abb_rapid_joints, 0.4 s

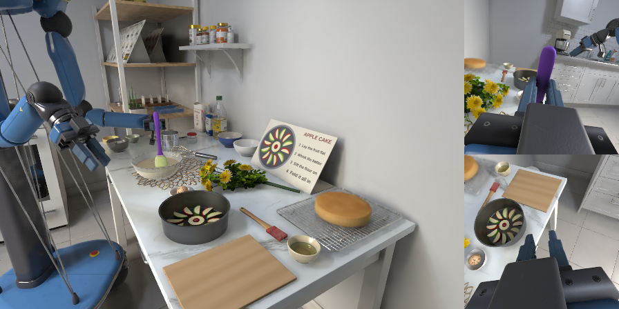R joints 26 -6 129 0 -76 0, 482 -410 252, 65 -31 -70, -43 -90 0, 25. L joints 13 -1 84 98 -82 -98, 498 90 221, 37 -92 12, -93 -37 0, 20. Torso joints 729. Base. Camera 816 -1052 502, 0 94 -34, 100 0 0
T_ROB_R: MoveAbsJ [25.9,-6.3,128.6,0.3,-76.5,-0.2], vmax, fine, tool0;
T_ROB_R: g_MoveTo 25.4;
T_ROB_L: MoveAbsJ [13.4,-0.6,83.5,98.2,-82.4,-98.1], vmax, fine, tool0;
T_ROB_L: g_MoveTo 19.5;
Set_torso [729.3];
Set_base [0.0,0.0,0.0];

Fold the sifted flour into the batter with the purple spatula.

T_ROB_R: MoveAbsJ [26.0,-6.3,128.6,0.3,-76.5,-0.2], vmax, fine, tool0;
T_ROB_L: MoveAbsJ [19.4,-5.6,94.7,92.5,-87.6,-90.7], vmax, fine, tool0;
T_ROB_L: g_MoveTo 0.0;
Set_base [0.0,-0.1,0.0];
